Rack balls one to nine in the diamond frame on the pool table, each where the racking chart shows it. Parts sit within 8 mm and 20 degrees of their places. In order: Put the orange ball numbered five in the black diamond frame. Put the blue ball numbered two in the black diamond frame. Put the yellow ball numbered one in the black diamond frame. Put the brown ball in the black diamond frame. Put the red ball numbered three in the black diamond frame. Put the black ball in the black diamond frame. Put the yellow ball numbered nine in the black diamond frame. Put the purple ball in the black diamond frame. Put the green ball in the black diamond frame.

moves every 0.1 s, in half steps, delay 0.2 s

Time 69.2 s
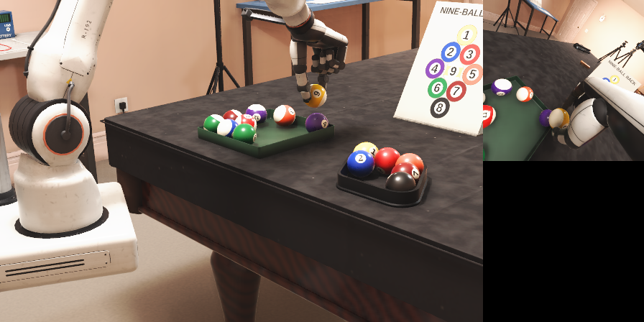C519 R541602675506599509558489581029t522532677i521602678m509563590r486559580l469559572e442507584

R531498394507510495500
R531498394507510493500
R531498394507508493500
R531498396507508493500
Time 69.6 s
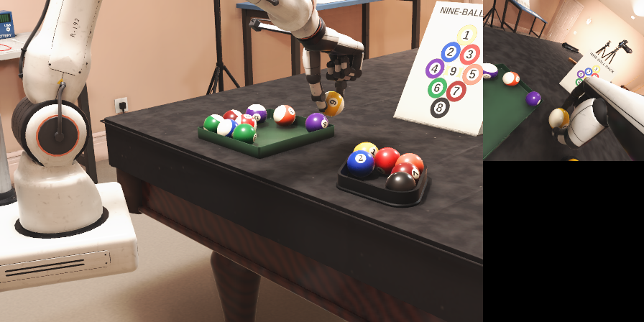C519 R548602653512598515563481575030t522532677i521602678m509564589r486560580l469559572e438504575

R531500394507510493500
R529500395507510493500
R531500394507510493500
R530504399505510493500
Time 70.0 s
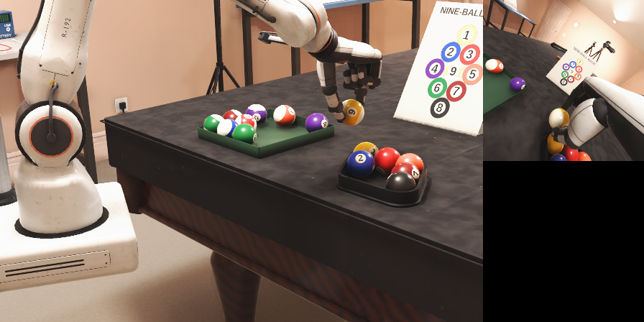C519 R556602631519596520567473569030t522532677i521602678m509564589r486560580l469559572e436502568

R528518401505510493500
R526530412505508493500
R517540440505508493500
R508542468503506495500
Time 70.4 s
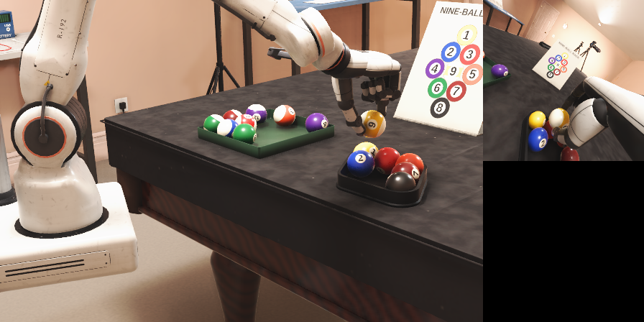C519 R563604609526594524570465563030t522532677i521602678m509564589r486560580l469559572e438503564

R502530487
R499510496500502498500
hold
R496498501
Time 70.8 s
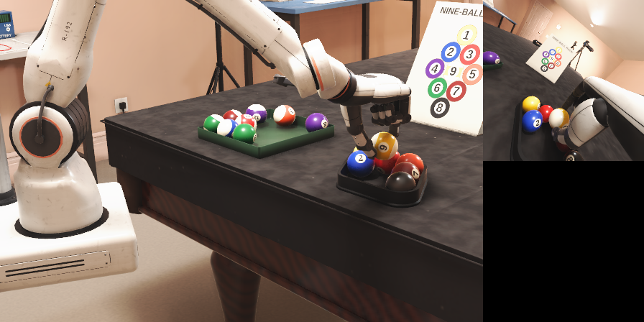C519 R566612600529592525571461559030t522532677i521602678m509564589r486560580l469559572e444505561

hold
hold
R498498498
hold
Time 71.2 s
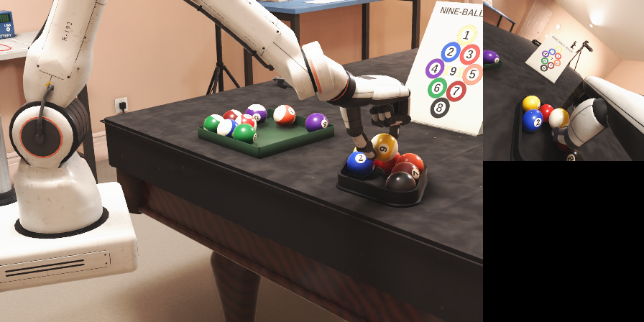C519 R566613600530592525571461559030t522532677i521602678m509564589r486560580l469559572e444505562

hold
hold
R498498500
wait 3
R496508499
R495520497
R497530496t501524494i504476494r500501500
R500532498
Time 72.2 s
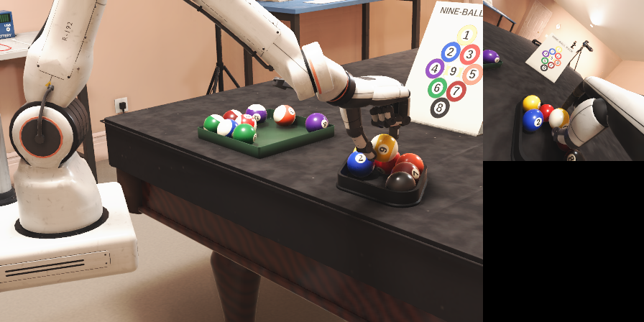C519 R566614600530592525571461559030t522532677i521602678m509564589r486560580l469559572e444505562

R498530498
R498524498
R498516498
R498510498
